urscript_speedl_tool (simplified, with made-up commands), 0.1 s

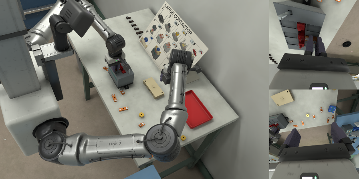R 234 885 667, 0 100 0, 45 0 -89, 94. L -8 1083 927, 1 100 -1, -88 1 -47, 11. Base. Camera 1188, 7 81 59, 100 -9 0

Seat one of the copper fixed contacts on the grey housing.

right: speedl(in_tool([0.000, 0.000, 0.000, 0.00, 0.00, 0.00]), a=5)
right: rq_move(0)
left: speedl(in_tool([0.001, 0.000, -0.030, 0.00, 0.00, 0.00]), a=5)
left: rq_move(254)
set_base([0.000, 0.000, 0.00])
